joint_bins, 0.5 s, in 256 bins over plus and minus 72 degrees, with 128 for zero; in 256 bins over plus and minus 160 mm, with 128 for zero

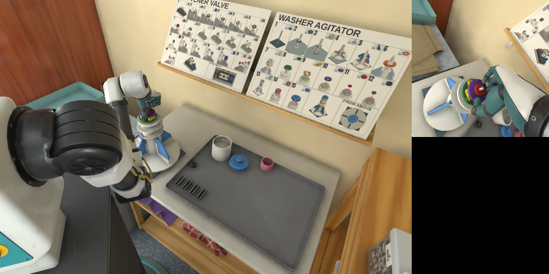R joints 17 4 117 -9 -99 16, 469 -283 254, 0 0 -100, 94 -35 0, 24, tips 17 19 107, 16 73 108, 6 44 66, -10 41 59, -21 40 53. Torso joints 426. Base. Camera -299 -286 820, 70 -22 -68, -27 -96 3

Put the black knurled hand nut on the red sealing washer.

133 128 130 128 121 127 67 128 128 128 128 128 128 128 128 131 128 128 130 128 128 130 128 128 128 128
